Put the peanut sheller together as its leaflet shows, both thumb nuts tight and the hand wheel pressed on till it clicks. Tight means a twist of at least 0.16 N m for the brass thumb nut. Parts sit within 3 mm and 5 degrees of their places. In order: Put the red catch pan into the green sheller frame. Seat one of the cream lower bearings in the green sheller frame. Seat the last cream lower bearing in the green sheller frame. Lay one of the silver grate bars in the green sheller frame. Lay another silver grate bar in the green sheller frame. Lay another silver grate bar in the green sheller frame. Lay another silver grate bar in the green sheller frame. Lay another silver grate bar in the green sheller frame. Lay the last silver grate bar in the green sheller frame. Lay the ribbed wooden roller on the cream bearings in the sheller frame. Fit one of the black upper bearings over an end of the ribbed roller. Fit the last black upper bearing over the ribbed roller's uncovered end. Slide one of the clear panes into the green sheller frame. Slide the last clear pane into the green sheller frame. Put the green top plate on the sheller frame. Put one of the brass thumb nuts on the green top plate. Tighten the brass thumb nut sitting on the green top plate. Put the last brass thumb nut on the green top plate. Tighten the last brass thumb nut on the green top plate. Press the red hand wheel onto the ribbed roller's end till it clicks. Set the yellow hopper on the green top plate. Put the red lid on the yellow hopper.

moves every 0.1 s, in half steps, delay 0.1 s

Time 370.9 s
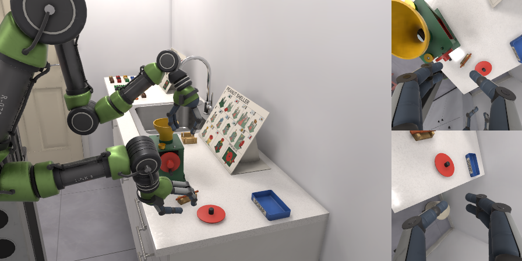C523 R494640442566565538570428500033t500474645i512524646m488524646e388591392 L493614514496600504590506457047t500531646i512468647m488468647e406603513

L566606401500516500500t500497499i500503499m500503499
L566610403500516500500t500488496i500509497m500509497
L564614407500516500500t500498499i500502499m500502499
L561616410500516500500t500489497i500509498m500509498
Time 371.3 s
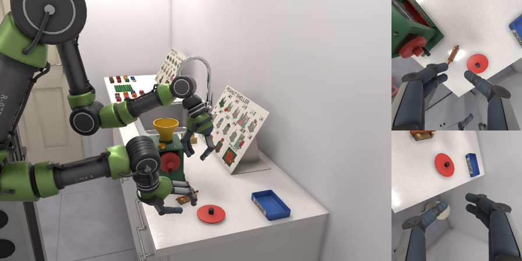C523 R494640442566565538570428500033t500474645i512524646m488524646e388591392 L506634495494600505585508447024t500519643i512478645m488478645e412603510

L558616415500516500500t500503502i500500501m500500501
L551614422500516500500t500497500i500502500m500502500
L540602437500514500500t500489496i500509498m500509498
L528586456497512501500t500503501i500499501m500499501
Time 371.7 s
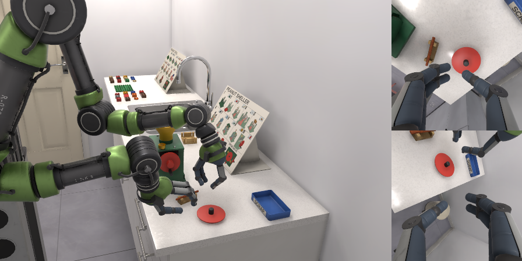C523 R494640442566565538570428500033t500474645i512524646m488524646e388591392 L515653482493600506579509440016t500515643i512482645m488482645e420601507

L516556476498508499500
hold
hold
hold
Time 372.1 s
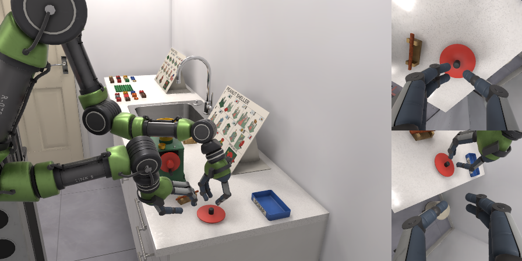C523 R494640442566565538570428500033t500474645i512524646m488524646e388591392 L517660479493600506577509437024t500521645i512480646m488480646e423600506

hold
hold
hold
L497514501500502500500
L496530501
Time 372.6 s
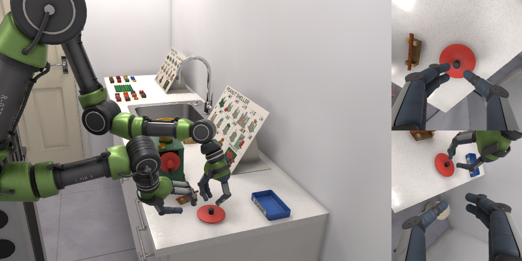C523 R494640442566565538570428500033t500474645i512524646m488524646e388591392 L517660479493600506577509437024t500521645i512480646m488480646e423600506

L495544503
L495550503500502500500
L497546501
L497538501
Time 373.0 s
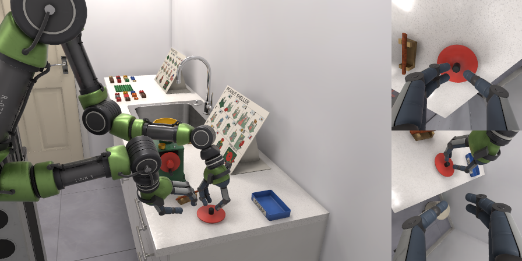C523 R494640442566565538570428500033t500474645i512524646m488524646e388591392 L517666479493600506577509436024t500521645i512480646m488480646e423600506

L498522499
hold
hold
hold
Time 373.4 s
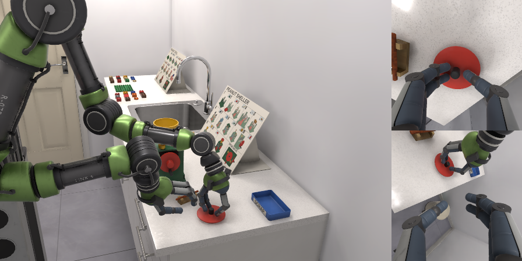C523 R494640442566565538570428500033t500474645i512524646m488524646e388591392 L517671479493600506576509436024t500521645i512480646m488480646e424600506

L496502501t500497500i500503500m500504500
Li500504500
L496502499t500496500i500504500m500504500
Lt500497501i500504500m500504500
Lt500497501i500504500m500505500
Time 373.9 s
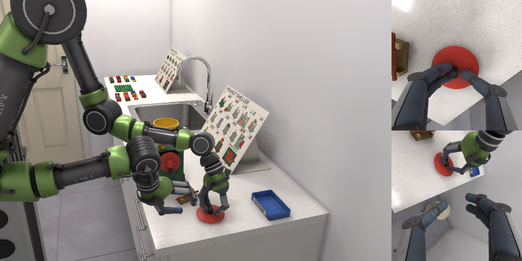C523 R494640442566565538570428500033t500474645i512524646m488524646e388591392 L517671479493600506576509436016t500516645i512484647m488483647e424600506

Lt500497501i500499500m500499500
Lt500495500i500499500m500499500
Lt500495500
L497502501t500495500
Lt500495500
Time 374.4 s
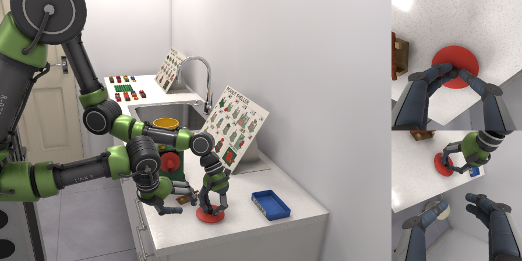C523 R494640442566565538570428500033t500474645i512524646m488524646e388591392 L517671479493600506576509436011t500511645i512483647m488482647e424600506

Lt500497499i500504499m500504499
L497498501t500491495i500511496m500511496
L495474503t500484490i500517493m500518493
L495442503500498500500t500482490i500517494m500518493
